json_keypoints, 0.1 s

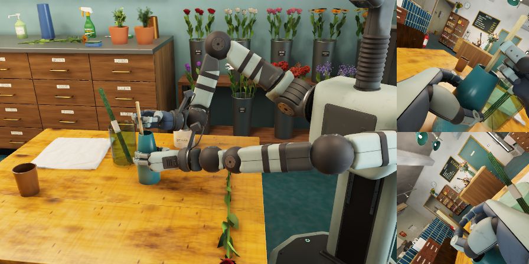R 551 -383 893, 88 43 22, 44 -89 -5, 1, tips 15 29 91, 16 46 92, 6 38 53, -9 36 46. L 538 -370 790, -5 -98 -18, -100 5 0, 54, tips 13 -4 105, 20 -69 105, 5 -72 105, -8 -36 47. Camera 986 408 1232, -58 -71 -39, -77 64 -2
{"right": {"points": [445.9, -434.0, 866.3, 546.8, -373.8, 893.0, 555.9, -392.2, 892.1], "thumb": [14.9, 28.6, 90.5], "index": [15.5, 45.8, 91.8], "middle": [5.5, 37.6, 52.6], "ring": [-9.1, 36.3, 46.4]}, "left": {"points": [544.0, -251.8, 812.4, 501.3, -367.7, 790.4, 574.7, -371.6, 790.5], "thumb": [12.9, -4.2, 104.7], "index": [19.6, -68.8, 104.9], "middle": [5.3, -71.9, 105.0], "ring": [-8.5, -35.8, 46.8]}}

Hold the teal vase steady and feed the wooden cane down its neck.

{"right": {"points": [446.4, -434.1, 857.9, 547.3, -374.4, 885.2, 556.3, -392.6, 884.0], "thumb": [14.9, 31.6, 89.5], "index": [16.5, 41.8, 89.8], "middle": [5.5, 37.6, 52.5], "ring": [-9.1, 36.3, 46.3]}, "left": {"points": [544.2, -251.5, 812.1, 508.8, -367.8, 790.1, 567.6, -370.8, 790.2], "thumb": [12.9, -15.6, 104.6], "index": [19.8, -65.0, 105.4], "middle": [5.3, -66.7, 104.4], "ring": [-8.4, -35.8, 46.7]}}
